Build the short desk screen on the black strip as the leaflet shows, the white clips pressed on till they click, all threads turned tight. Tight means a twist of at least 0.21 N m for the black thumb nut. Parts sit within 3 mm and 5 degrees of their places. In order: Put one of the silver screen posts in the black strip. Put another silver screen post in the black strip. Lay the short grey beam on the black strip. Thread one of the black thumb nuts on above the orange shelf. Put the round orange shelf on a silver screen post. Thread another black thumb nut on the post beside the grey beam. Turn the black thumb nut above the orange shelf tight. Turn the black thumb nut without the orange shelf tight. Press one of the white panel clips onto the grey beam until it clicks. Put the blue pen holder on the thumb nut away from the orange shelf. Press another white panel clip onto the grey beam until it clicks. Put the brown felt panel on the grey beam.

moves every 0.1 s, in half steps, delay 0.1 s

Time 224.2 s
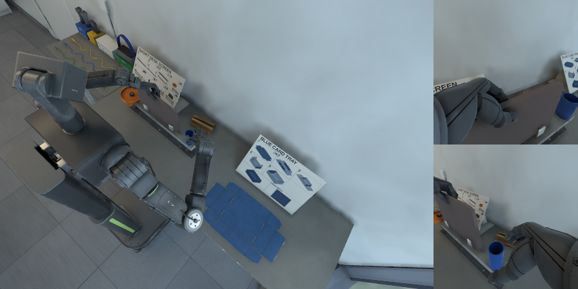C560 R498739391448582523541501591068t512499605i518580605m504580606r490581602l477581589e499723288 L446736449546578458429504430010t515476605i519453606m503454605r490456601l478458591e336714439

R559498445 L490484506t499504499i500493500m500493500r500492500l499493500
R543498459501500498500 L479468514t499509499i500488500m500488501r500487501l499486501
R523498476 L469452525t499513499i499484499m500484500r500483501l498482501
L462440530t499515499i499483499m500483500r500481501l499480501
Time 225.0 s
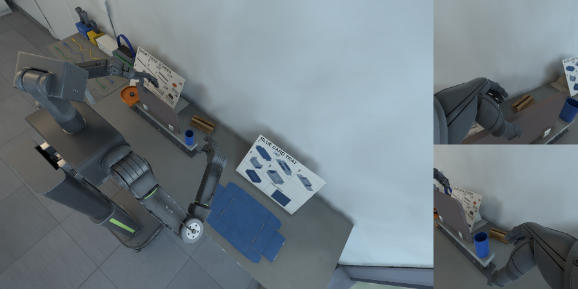C560 R510738380448582524541500591070t512498604i518580605m504581605r490581602l477582589e498718279 L439723456546579458429504429062t513499605i518424606m503424606r490425603l477424591e329703442

L462408561
L465412561
L470426550
L477444537
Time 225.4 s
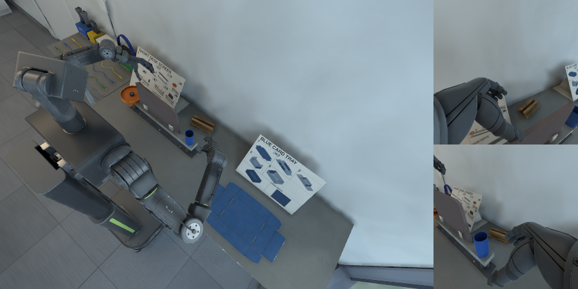C560 R510738380448582524541500591070t512498604i518580605m504581605r490581602l477582589e498718279 L433708466546579458429504430070t513502604i518419605m503420605r490420603l477419589e327695444

L487468520
L494484508
hold
hold
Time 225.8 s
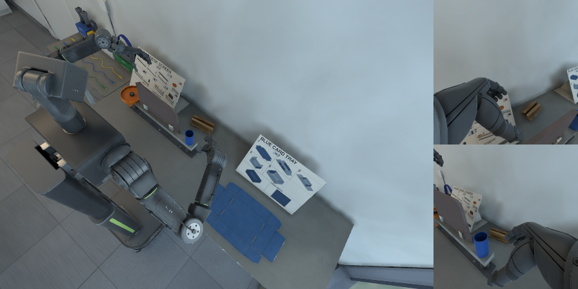C560 R510738380448582524541500591070t512498604i518580605m504581605r490581602l477582589e498718279 L430701471546579458429504430070t513502604i518419605m503420605r490420603l477419589e328693445

hold
L499500497
hold
hold
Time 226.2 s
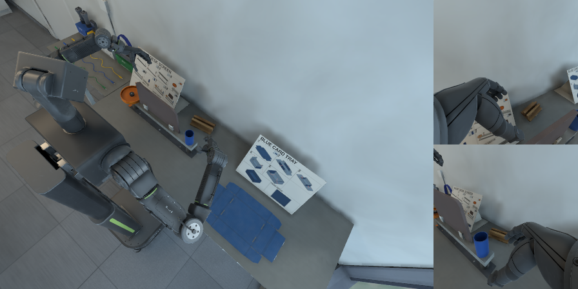C560 R510738380448582524541500591070t512498604i518580605m504581605r490581602l477582589e498718279 L430701471546579458429504430070t513502604i518419605m503420605r490420603l477419589e328693445

hold
hold
hold
hold
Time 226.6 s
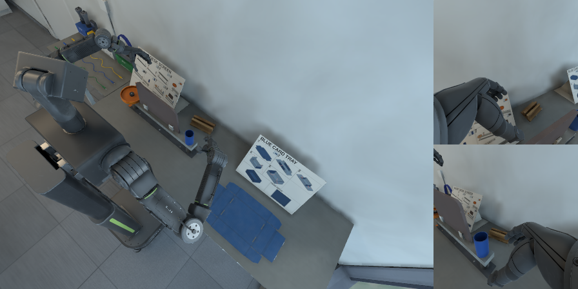C560 R510738380448582524541500591070t512498604i518580605m504581605r490581602l477582589e498718279 L430701471546579458429504430070t513502604i518419605m503420605r490420603l477419589e328693445

done
